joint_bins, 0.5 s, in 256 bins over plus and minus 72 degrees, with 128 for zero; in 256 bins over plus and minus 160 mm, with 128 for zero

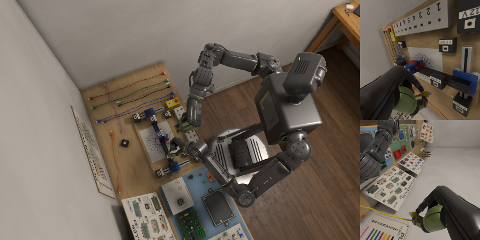R joints 106 13 -61 74 90 -66 -55, 560 81 501, 74 20 -64, -25 97 0, 1, tips 16 34 125, 16 56 127, 7 44 66, -10 42 58, -21 41 53. L joints 61 29 -61 96 49 -66 -65, 598 75 138, 78 19 -59, 11 89 43, 7, tips 15 -31 124, 16 -62 126, 7 -43 71, -10 -40 62, -21 -38 56. Torso joints 465. Base. Camera 645 416 1424, -9 -37 -92, -98 17 3

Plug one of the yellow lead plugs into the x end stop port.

128 128 128 128 128 128 128 1 128 128 128 128 128 128 128 128 128 128 128 128 128 128 128 136 120 129 116 137 115 131 16 128 128 128 127 128 128 128 128 129 128 128 131 127 128 130 128 128 128 128
